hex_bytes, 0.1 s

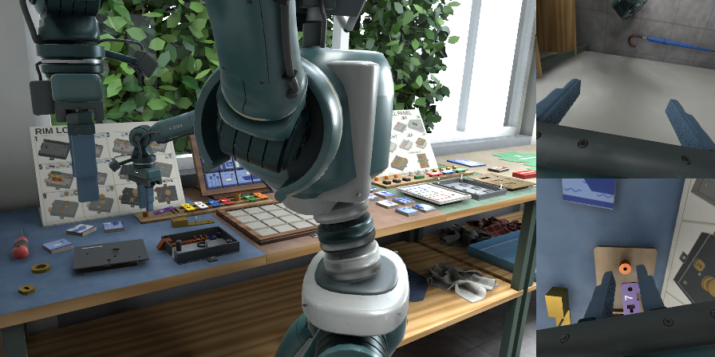R -356 410 1250, 0 100 0, -72 0 69, 28. L -217 133 507, 1 100 0, 43 0 -90, 110. Base. Camera 452, 0 25 97, 100 -2 0

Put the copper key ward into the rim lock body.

80F7FB848800800800BDC800800800800800800000800800800
